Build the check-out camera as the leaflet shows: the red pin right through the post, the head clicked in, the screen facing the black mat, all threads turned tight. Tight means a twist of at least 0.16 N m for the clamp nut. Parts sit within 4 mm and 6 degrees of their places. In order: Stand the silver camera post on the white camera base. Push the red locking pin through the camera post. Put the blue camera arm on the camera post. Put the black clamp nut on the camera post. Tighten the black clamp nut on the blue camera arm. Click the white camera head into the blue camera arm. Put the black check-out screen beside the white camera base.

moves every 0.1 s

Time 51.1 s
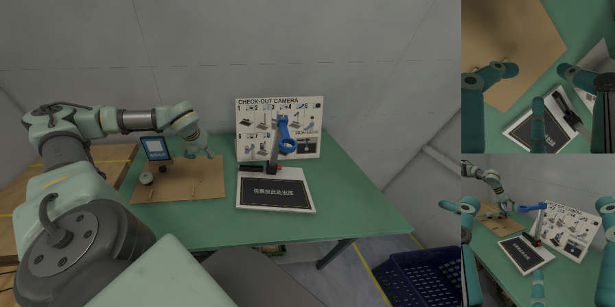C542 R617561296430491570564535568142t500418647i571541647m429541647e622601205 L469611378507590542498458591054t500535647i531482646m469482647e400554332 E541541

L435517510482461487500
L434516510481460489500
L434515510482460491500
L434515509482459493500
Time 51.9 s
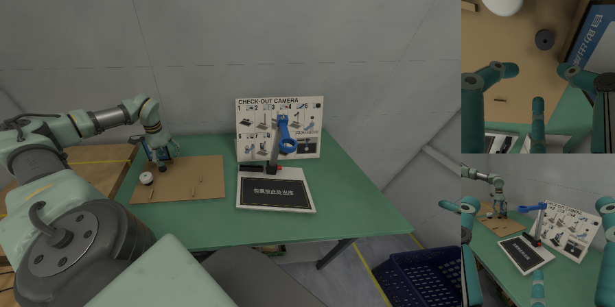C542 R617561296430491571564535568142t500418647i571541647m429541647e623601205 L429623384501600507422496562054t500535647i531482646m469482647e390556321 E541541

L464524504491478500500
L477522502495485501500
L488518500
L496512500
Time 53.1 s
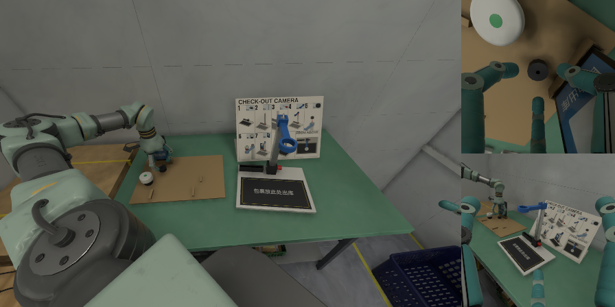C542 R617561296430491570564535568142t500418647i571541647m429541647e623601205 L421632384500600500412500548054t500535647i531482646m469482647e391556322 E541541

hold
hold
hold
L500502500t500497500i497502500m503502500
L501506500t500496499i495502499m505503499
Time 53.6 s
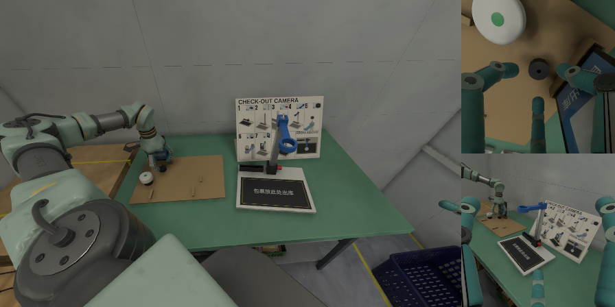C542 R617561296430491570564535568142t500418647i571541647m429541647e623601205 L422632384500600500412500548053t500534647i530483646m470483647e391556322 E541541

L501513500499501500500t500486496i484509495m517510494
L501518500t500497499i497502499m504502499
L500520500t500490497i488507496m513507495
L500518500t500506502i507496503m492495503
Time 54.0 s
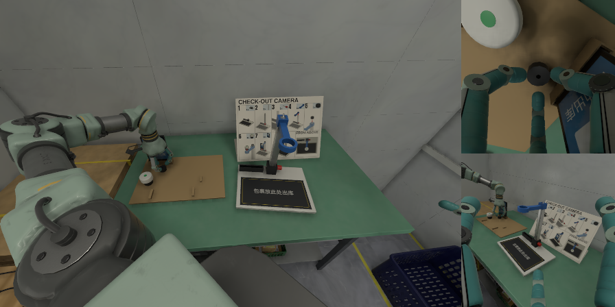C542 R617561296430491571564535568142t500418647i571541647m429541647e623601205 L422637385500600499413500549033t500526644i521488644m480489644e392556324 E541541

L500513499t500506502
L500508498
hold
L500501499
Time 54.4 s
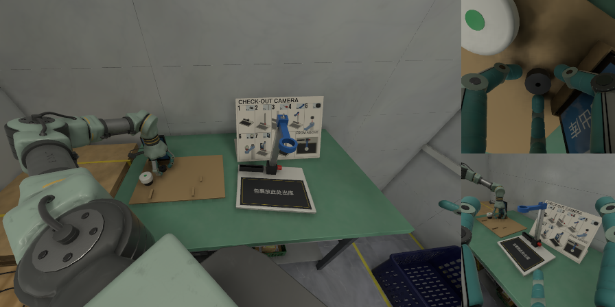C542 R617561296430491570564535568142t500418647i571541647m429541647e623601205 L422641385500600499413500549046t500531646i527484646m473484646e393556325 E541541

hold
hold
hold
Lt500496500i497502500m503502500
Li496502500m504502500
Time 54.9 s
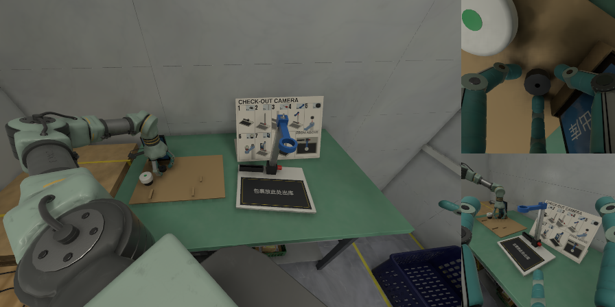C542 R617561296430491570564535568142t500418647i571541647m429541647e623601205 L422641385500600499413500549046t500531646i527484646m473484646e393556326 E541541

Lt500496500i496502500m504502500
Lt500496500i496502500m504502500
Lt500496500i496502500m504502500
Lt500496500i496502500m504502500
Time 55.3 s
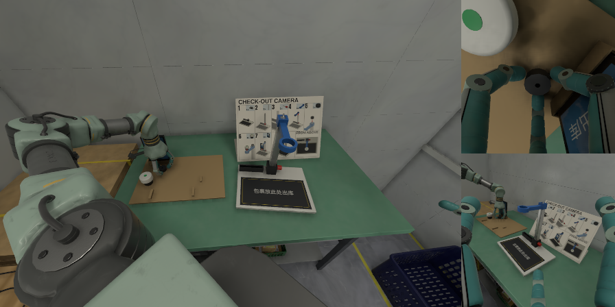C542 R617561296430491570564535568142t500418647i571541647m429541647e623601205 L422641385500600499413500549036t500526646i523487646m477487646e394556326 E541541

Lt500496500i496502500m504502500
Lt500496500i496503500m504503500
Lt500497499i495503498m504503498
Lt500489495i485509493m514509493
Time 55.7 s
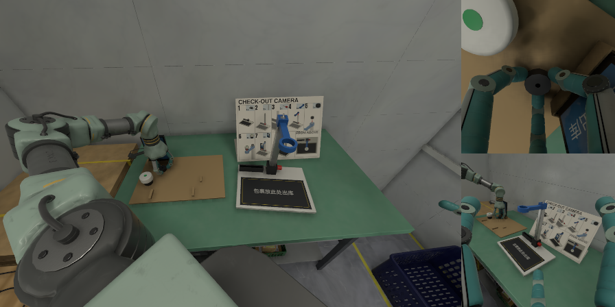C542 R617561296430491570564535568142t500418647i571541647m429541647e623601205 L422641385500600499413500549030t500523647i520488647m480489647e393556326 E541541

Lt500481491i476514486m523513486
Lt500479489i474515483m525514484
Li475514484
Lm524514485
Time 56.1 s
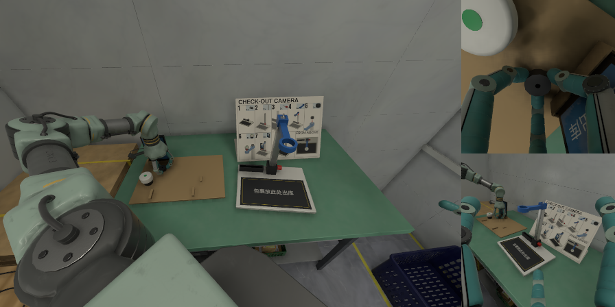C542 R617561296430491570564535568142t500418647i571541647m429541647e623601205 L422641385500600499413500549027t500521646i519489646m482489645e393556326 E541541

Lt500481490
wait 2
L500491498
L500483498
L500477499
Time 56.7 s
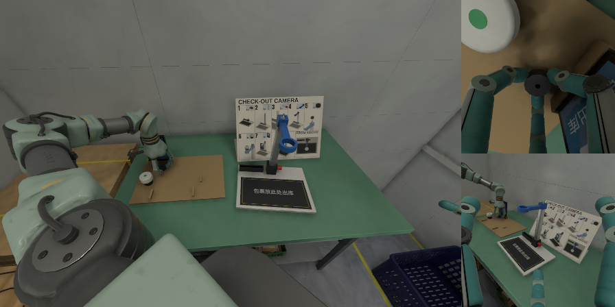C542 R617561296430491570564535568142t500418647i571541647m429541647e623601205 L422639385500600499413500549027t500521646i519489646m482489645e393556325 E541541

L500476499
L500482499
hold
L500495498
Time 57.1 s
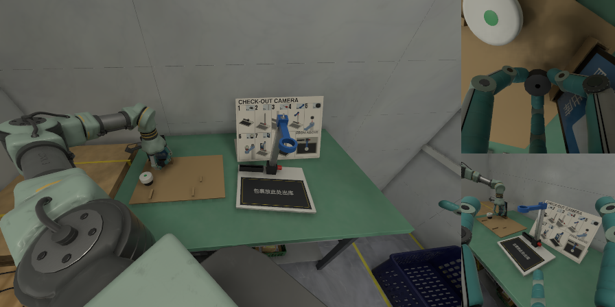C542 R617561296430491570564535568142t500418647i571541647m429541647e623601205 L422634385500600499413500549027t500521646i519489646m482489645e392556324 E541541

hold
hold
L505494499502498500500
L512491500503497499500
L523484502506494499500
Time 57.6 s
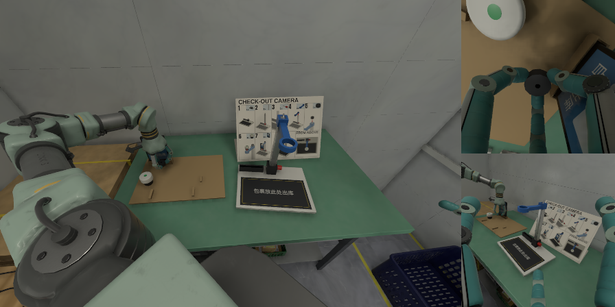C542 R617561296430491570564535568142t500418647i571541647m429541647e623601205 L424633385500600501412500547027t500521646i519489646m482489645e392556323 E541541

L533478503508491498500
L544471504511488497500i474513484m523515486
L553466504513485496500
L558463504514484495500
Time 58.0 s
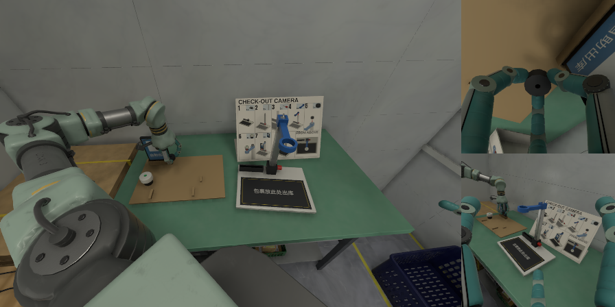C542 R617561296430491570564535568142t500418647i571541647m429541647e623601205 L437624387502599513406498535027t500521645i518489646m481489646e392556324 E541541

L560461505515483494500
L561461505515483493500
L561461505515483492500
L562461505515484491500
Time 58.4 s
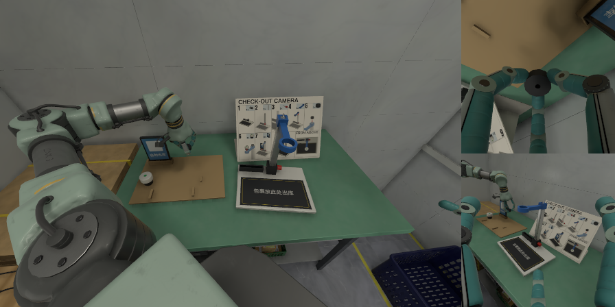C542 R617561296430491570564535568142t500418647i571541647m429541647e622601205 L456613390505595530401500517027t500521645i518489646m481489646e396554329 E541541

L561461505515484491500
Re500499503 L561461505514484490500e532486528
L561461504512484490500
L561461502508484491500t500481491i475515484m524514485
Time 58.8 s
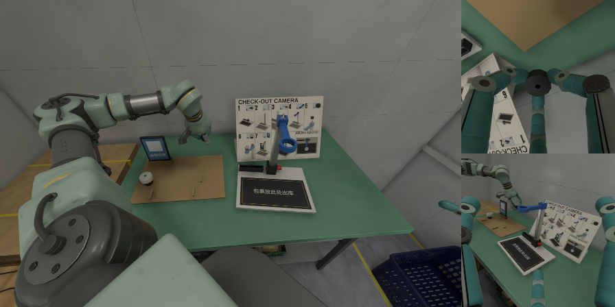C542 R617561296430491571564535568142t500418647i571541647m429541647e622601205 L476601392508589545400509501027t500521645i518489646m481489646e405551336 E541541

L561461500504484492500
L561461496497484493500
L561460493492484494500
L561460491487484495500
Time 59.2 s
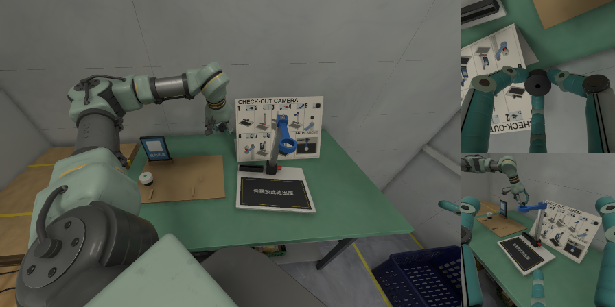C542 R617562296430491571564535568142t500418647i571541647m429541647e622601205 L495589392507590543403516483027t500521646i519489646m481489646e420544346 E541541

L561460489485484495500
L561460488483484496500e571467517
L562459488483484496500
L561460488483484497500
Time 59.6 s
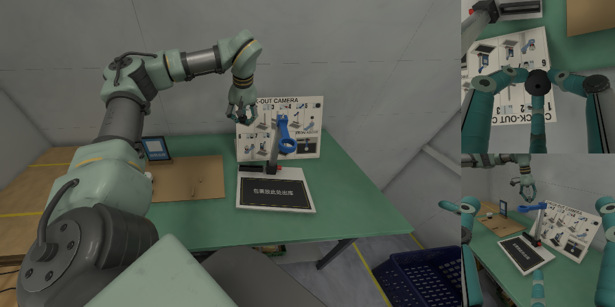C542 R614562299430491570564535568142t500418647i571541647m429541647e618601208 L510577392505596527408515463027t500521646i519489646m481489646e438534356 E541541

L561460488483484498500
L561461488483484499500
L560462489484484499500
L555467489486485500500
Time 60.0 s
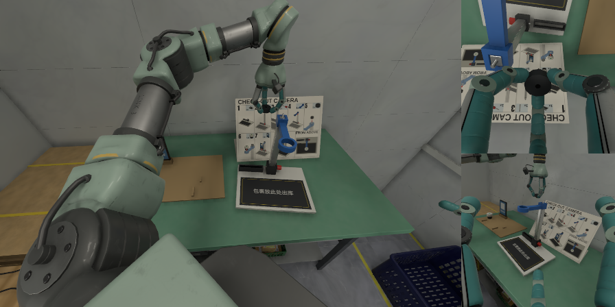C542 R614561299430491570564535568142t500418647i571541647m429541647e618601208 L529565388503599510417508445027t500521646i519489646m481489646e461524356 E541541

L548475490487486500500
L536485492490489500500
L526494494493492500500
L514502497
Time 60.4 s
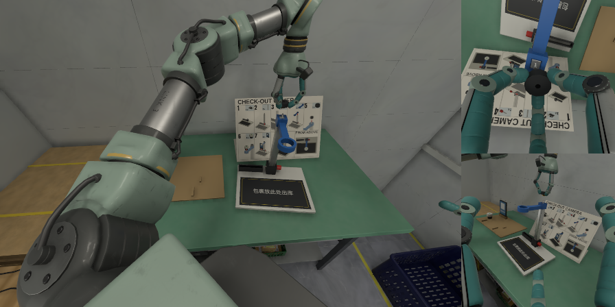C541 R613562299430491570564535568142t500418647i571541647m429541647e618601208 L541561386501600499424500435027t500521646i519489646m481489646e480520351 E541541

L506506498
hold
hold
hold
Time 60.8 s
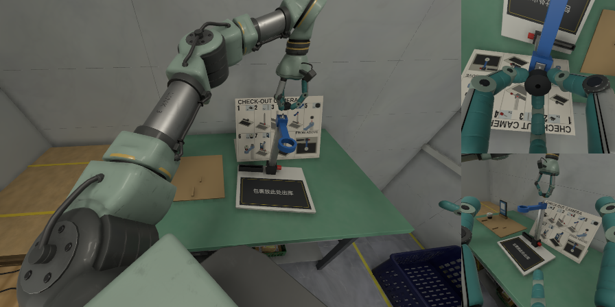C542 R613561299430491570564535568142t500418647i571541647m429541647e618601208 L543562385502600498424500434027t500521646i519489646m481489646e482521351 E541541

hold
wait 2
L497500499
hold
hold
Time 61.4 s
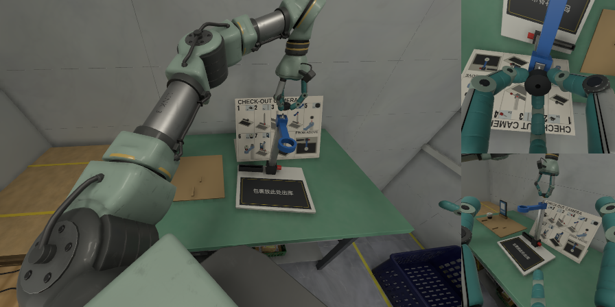C541 R613561299430491570564535568142t500418647i571541647m429541647e618601208 L542563385501600498424500434027t500521646i519489646m481489646e482521351 E541541

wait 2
L498500498
L497501498
L497503498
L497506499
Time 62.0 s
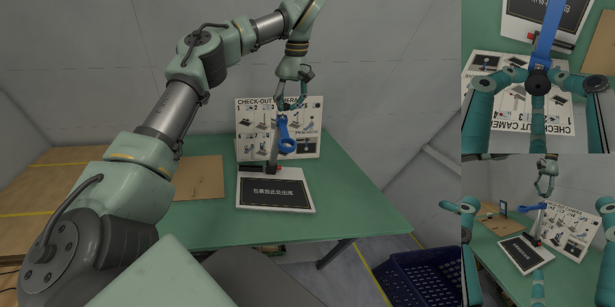C541 R613561299430491570564535568142t500418647i571541647m429541647e618601208 L542563385501600498424500435027t500521646i519489646m481489646e481522352 E541541

L497508499
L498510499
L498510498
L499510498
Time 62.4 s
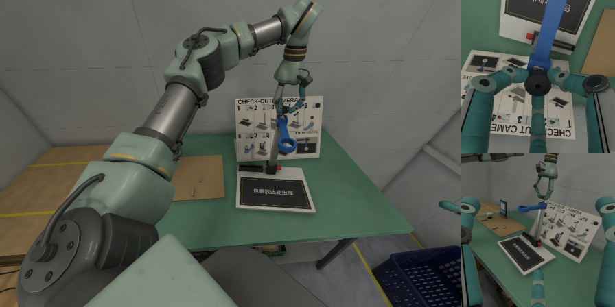C542 R613561299430491570564535568142t500418647i571541647m429541647e618601208 L542566385501600498424500434027t500521646i519489646m481489646e480523353 E541541

L499508498
L499507499501500500500
hold
hold
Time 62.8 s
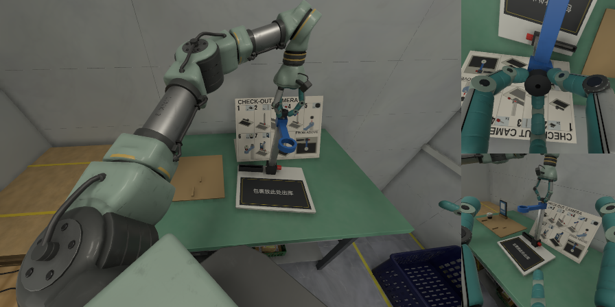C542 R613561299430491570564535568142t500418647i571541647m429541647e618601208 L542569385502600499425501434027t500521646i519489646m482489645e479525353 E541541

hold
hold
L498501499500522500500
L498501499500544500500
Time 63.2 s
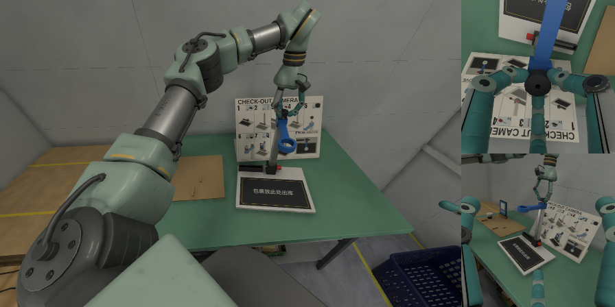C541 R613561299430491570564535568142t500418647i571541647m429541647e618601208 L542569385502600499423501437027t500521646i518489646m481489645e479525354 E541541

L498501499501564499500
L499501499501572499500
L499501499501574499500
L499501499501575500500
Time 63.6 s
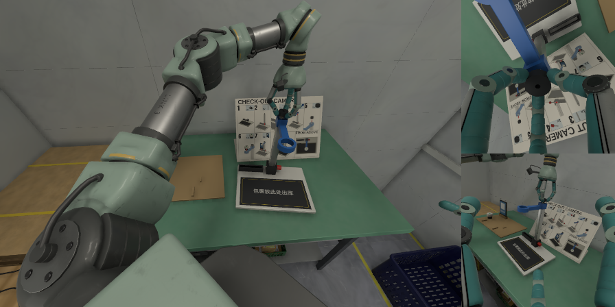C541 R613561299430491570564535568142t500418647i571541647m429541647e618601208 L542569385502600499401502512027t500521646i518489646m481489646e479523353 E541541

L498501499501575500500
L498501499501575499500
L498501499501575499500
L499501499501575499500
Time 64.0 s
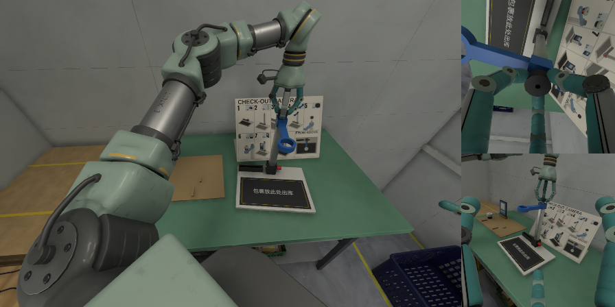C541 R613561299430491570564535568142t500418647i571541647m429541647e618601209 L542569385502600499440502580027t500521646i518489646m481489646e479521352 E541541

L499501499501574499500
L499501499501574499500
L499501499501575499500m524513486
L498501499501575499500
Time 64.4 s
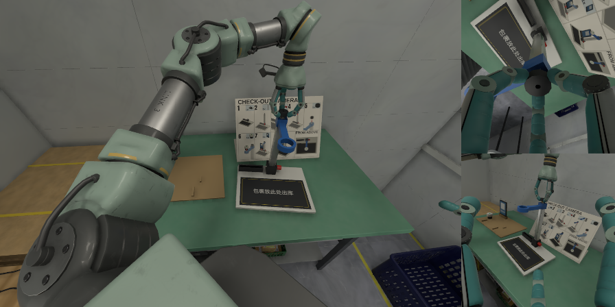C541 R613561299430491570564535568142t500418647i571541647m429541647e618601209 L542569385502600499515501599027t500521646i518489646m481489646e479520352 E541541

L499501499501575499500
L498501499501575499500
L499501499501575499500
L498501499501575499500
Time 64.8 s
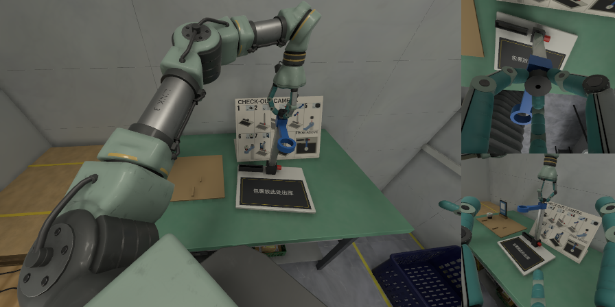C541 R613561299430491570564535568142t500418647i571541647m429541647e618601209 L542569385502600499582499558027t500521646i518489646m481489646e479519351 E541541

L499501499501575499500
L498501499501575499500
L499501498501575499500
L498501499501575499500
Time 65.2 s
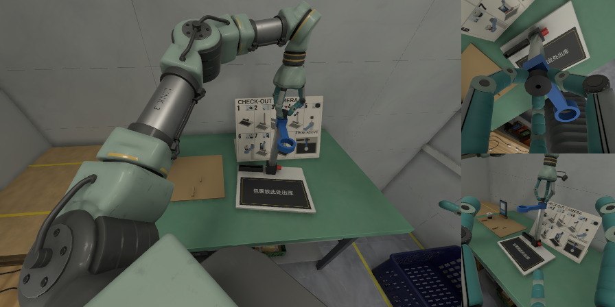C541 R613561299430491570564535568142t500418647i571541647m429541647e618601208 L542569385502600499598498482027t500521646i518489646m481489646e479517351 E541541

L499501499501575499500
L498501499501575499500i476516484m525512486
L498501499501575499500
L498501499501575499500
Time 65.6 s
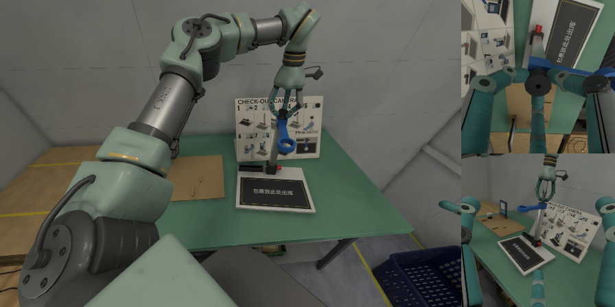C541 R613561299430491570564535568142t500418647i571541647m429541647e618601208 L542569385502600499555498416027t500521646i519490646m482489646e479517350 E541541

L498501499501574499500
L499501499501571499500
L499501499501552500500
L499501499501531500500
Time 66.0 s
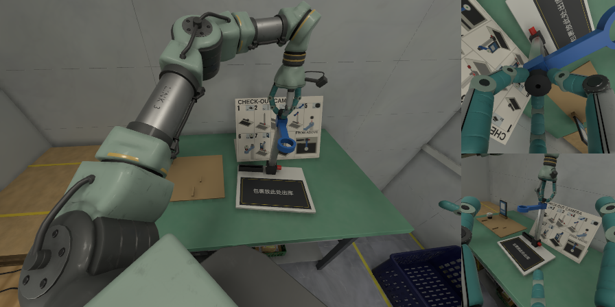C541 R613561299430491570564535568142t500418647i571541647m429541647e618601208 L542569385502600499489499401027t500521646i519490646m482489646e479516350 E541541

hold
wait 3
L498501499t500490496i486508493m513507494
Lt500499500i499500500m501500500
Lt500502500i501499500m499499500
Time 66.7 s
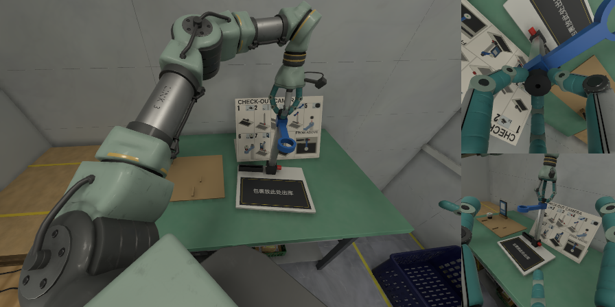C541 R613561299430491570564535568142t500418647i571541647m429541647e618601209 L542569385502600499482500402028t500522646i520489646m481488646e479516350 E541541

Lt500503500i502499500m498499500
Lt500504500i502499500m497499500
Lt500503500i502499500m497499500
hold
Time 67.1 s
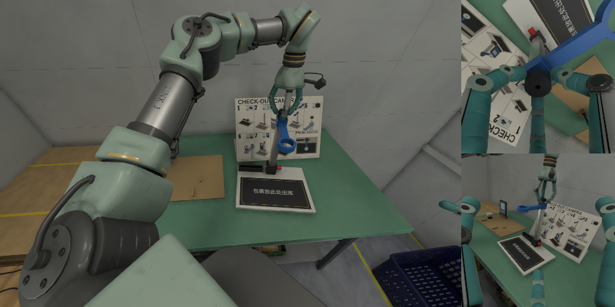C542 R613561299430491570564535568142t500418647i571541647m429541647e618601208 L542570385501600499482499402036t500526646i522487646m478487646e479516350 E541541

Li502499500m498499500
L498498498500488500500t500501500
L498498499499466500500m498499500
L499499499499445500500t500501500i501499500
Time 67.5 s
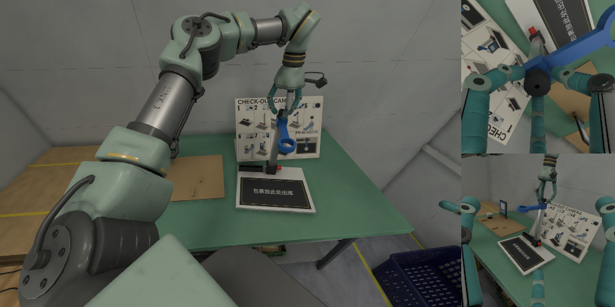C541 R613561299430491570564535568142t500418647i571541647m429541647e618601208 L542569385502600499500499400039t500527646i524487646m476486646e479516350 E541541

L499499499499432501500t500501500
L499499499499427501500
L498499499499425501500
L498499499499425500500
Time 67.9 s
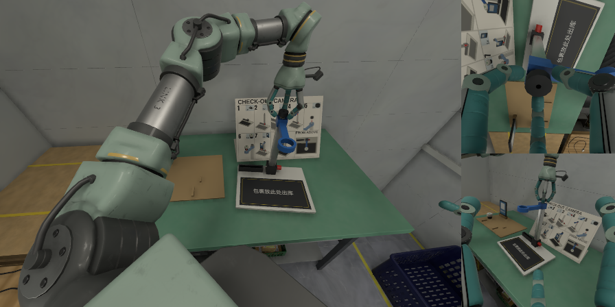C542 R613561299430491570564535568142t500418647i571541647m429541647e618601208 L542569385501600499570498429040t500528646i524486646m476485646e479517350 E541541

L498499499499425500500
L499499499499425501500
L499499499499424501500
L499499499499424501500
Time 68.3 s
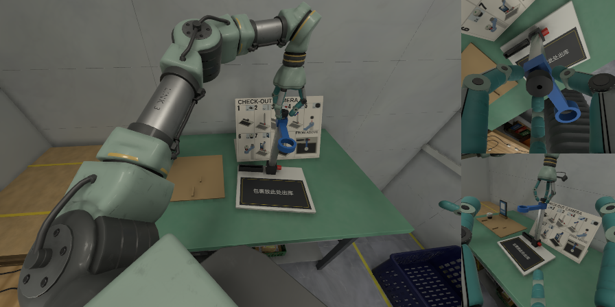C542 R613561299430491570564535568142t500418647i571541647m429541647e618601208 L542569385501600499600499503040t500528646i524486646m476485646e479517350 E541541

L499499498499425501500
L498499499499425500500
L498499499499425500500
L498499499499425500500
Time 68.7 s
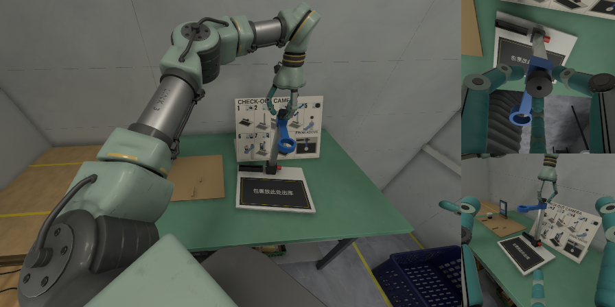C541 R613561299430491570564535568142t500418647i571541647m429541647e618601208 L541569385502600499567499574040t500528646i524486646m476485646e479518351 E541541

L499499498499425501500
L499499498499425501500e506509503
L499499499499424501500
L499499499499424501500
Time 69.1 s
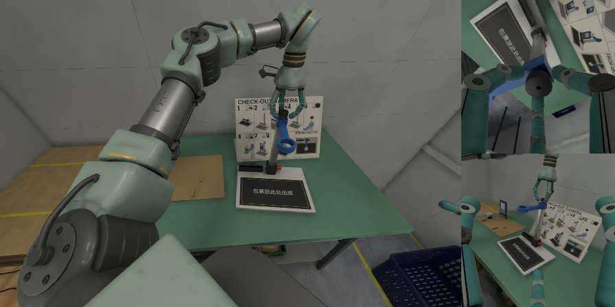C541 R613562299430491570564535568142t500418647i571541647m429541647e618601208 L542569385501600499492501600040t500528646i524486646m476485646e479520352 E541541

L498499499499424500500
L498499499499425500500
L498499499499425500500
L499499499498425501500
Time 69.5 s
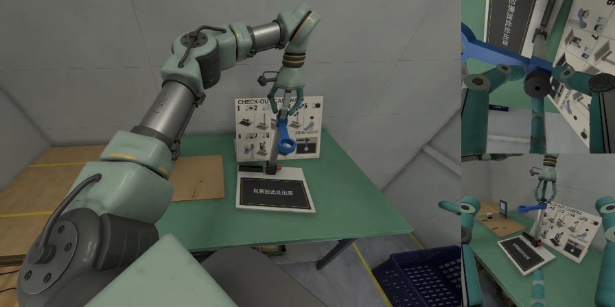C542 R613562299430491570564535568142t500418647i571541647m429541647e618601208 L542570385502600499422502562040t500528646i524486646m476485646e478522352 E541541

L499499499498425501500
L499499499499425501500
L499499499499425501500
L498499499499424501500
